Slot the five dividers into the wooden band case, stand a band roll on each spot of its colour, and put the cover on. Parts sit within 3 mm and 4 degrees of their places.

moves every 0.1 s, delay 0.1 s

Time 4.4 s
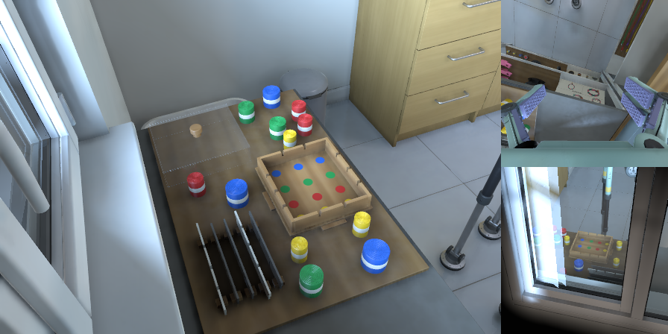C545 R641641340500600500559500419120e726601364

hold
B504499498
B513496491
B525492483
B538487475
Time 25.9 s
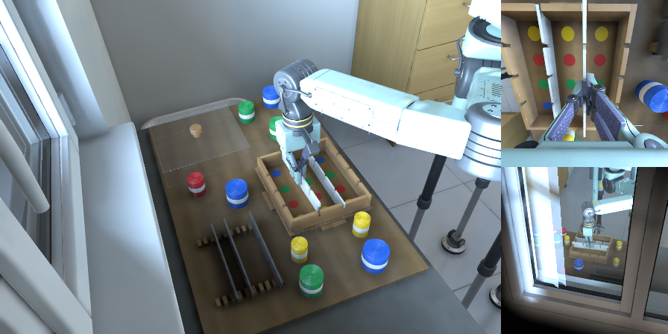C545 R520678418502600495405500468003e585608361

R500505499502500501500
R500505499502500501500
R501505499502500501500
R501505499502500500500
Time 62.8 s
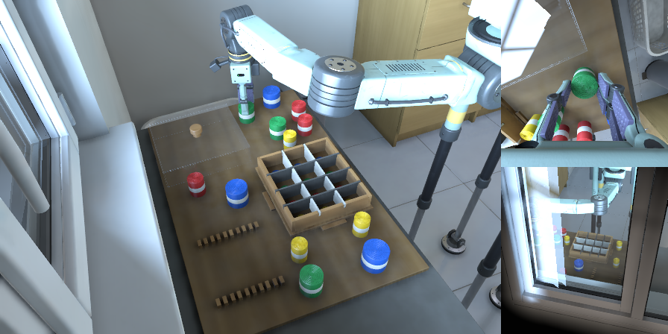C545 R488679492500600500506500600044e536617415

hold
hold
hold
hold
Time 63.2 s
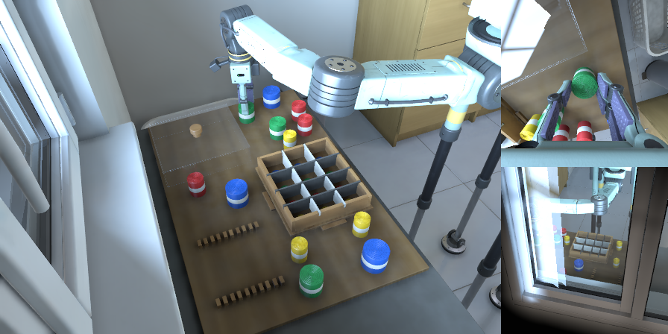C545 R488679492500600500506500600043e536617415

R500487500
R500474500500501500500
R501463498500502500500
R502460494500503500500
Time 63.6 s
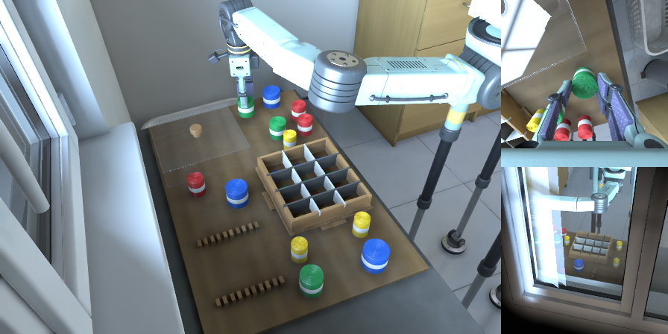C545 R488672492500600500507500600042e537614415

R505467482500505500500
R509479469500506500500
R512489457500506500500
R514497451499507499500
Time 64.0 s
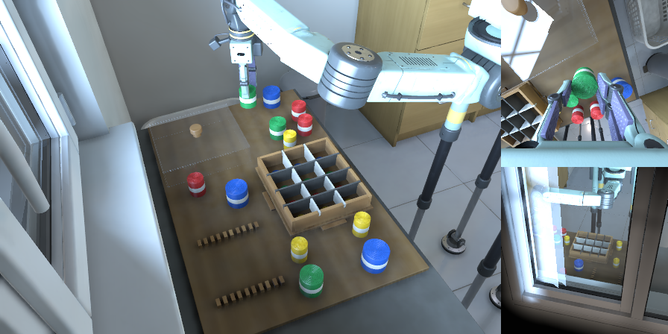C545 R491660482499600500515500599042e541608409

R515500449499507499500
R515501448500507499500e524506455
R515500448500507499500
R515501448500507499500
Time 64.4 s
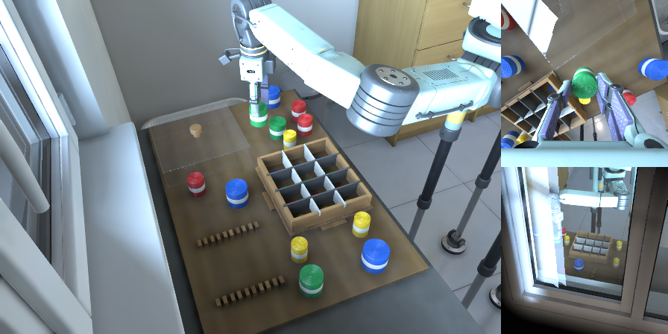C545 R498659463499600500524500597042e551608389

R514500449500507499500
R514500448499507500500
R515500448499507500500
R515501450500507499500
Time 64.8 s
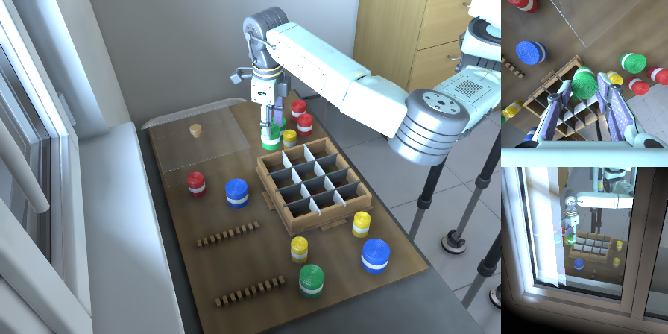C545 R505659437499600500535500594042e564610373

R513505456500507499500
R510510464499506499500
R506515478
R503517491500501500500
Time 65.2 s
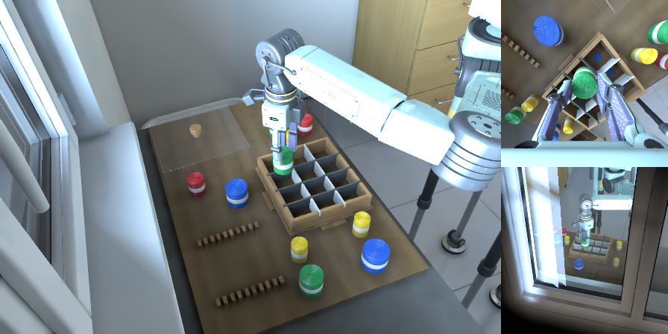C545 R511662420500600500544500590042e578614362

R500512498
R500504500
R500500500
hold
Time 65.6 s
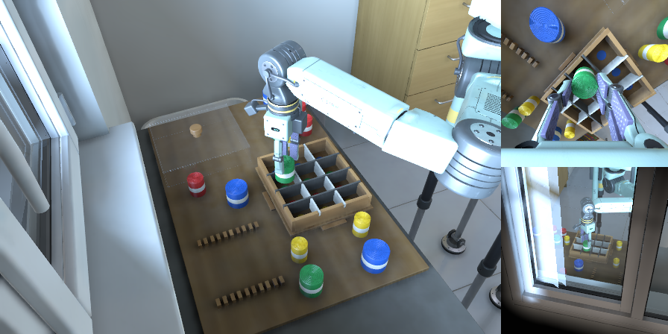C545 R511667419500600500544500590042e580616361

hold
hold
R500499500
hold
R500499500
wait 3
R500506501e498506500
R500512501
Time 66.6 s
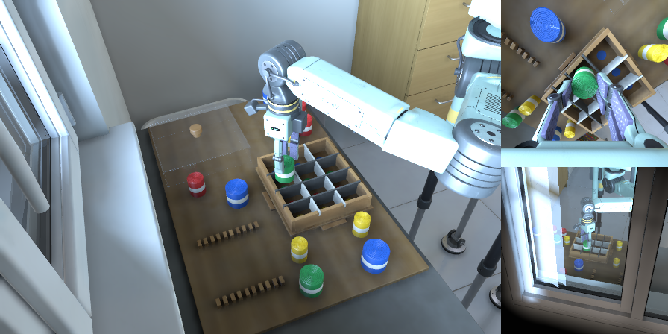C545 R511666418500600500544500590042e580616361

R500517501
R500518501
R500516500
R500512500
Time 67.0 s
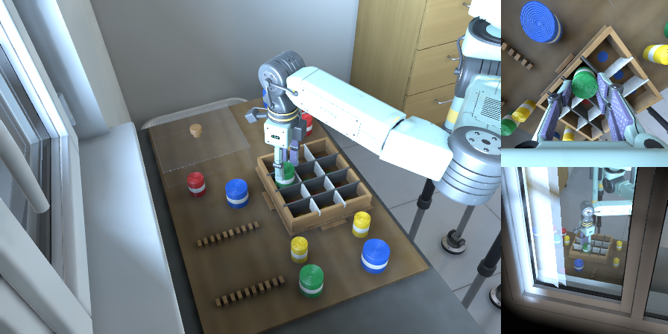C545 R511673419500600500544500590042e580620360

R500509500
R500507500
R500504500
hold
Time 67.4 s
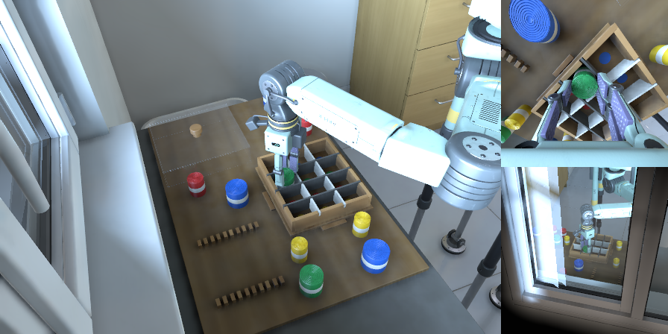C545 R511677419500600500544500590042e580622360

hold
R501501500500500500510
R501501500500500500508
hold
hold
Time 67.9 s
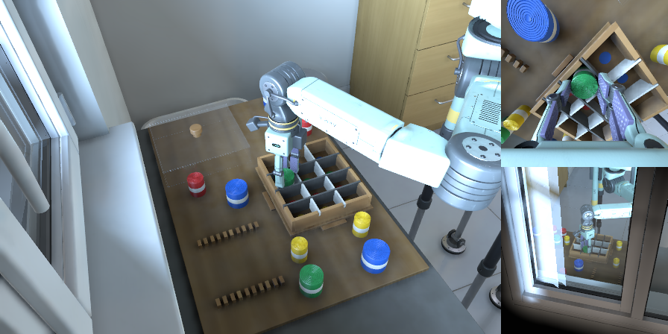C545 R511678419500600500544500590049e580622360

R499494500
R497484499
R489479498500501500515
R477481496500503500500
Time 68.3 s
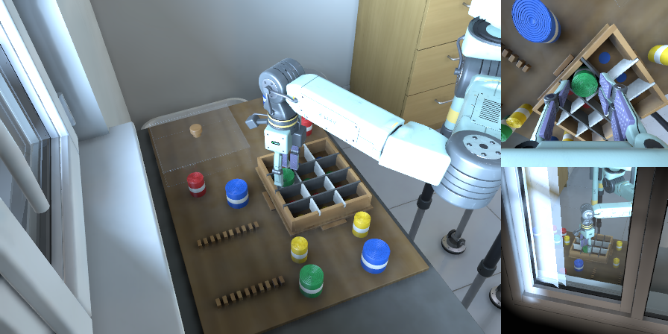C545 R511675419500600500544500590051e580621360

R466487495500504500500
R458495493499505500500
R456499492499506500500
R460501493500505501500
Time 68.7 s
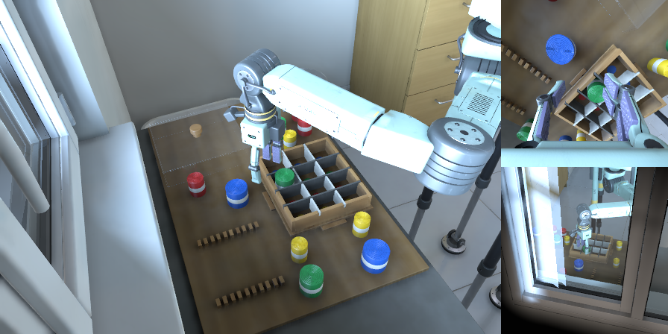C545 R497669416500600500549500587066e571618366

R468503495500504501500
R480507497500503501500
R489507498499502501500
hold
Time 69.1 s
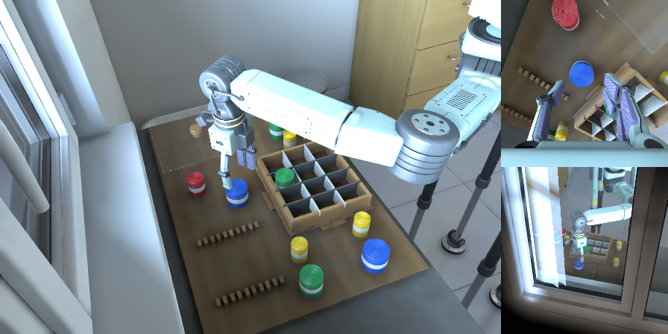C545 R484670414501600500555499584066e563619372

hold
hold
R500510500
R499519500
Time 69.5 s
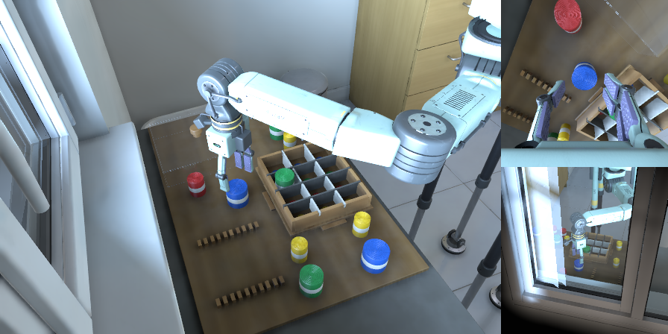C545 R483671413500600499556500583066e562619372

R499521499
R500516500
R501509500
hold
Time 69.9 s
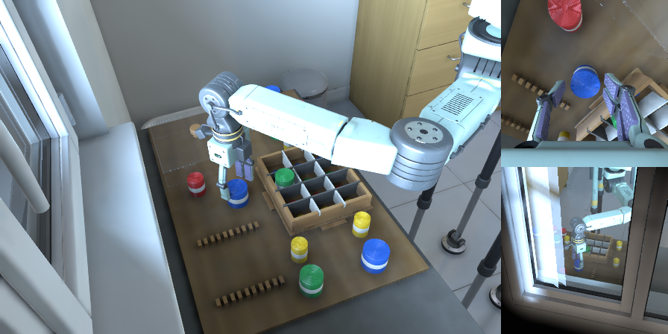C545 R482679413500600499556500583066e562623372

R500500500
R500500500501500500474
hold
R500500500500500500500
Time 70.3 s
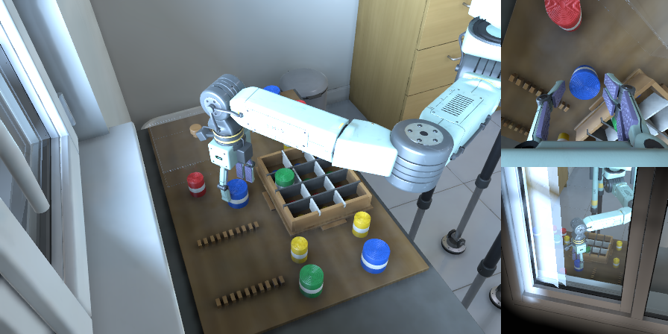C545 R483679413500600500556500583065e563624371

hold
hold
hold
hold
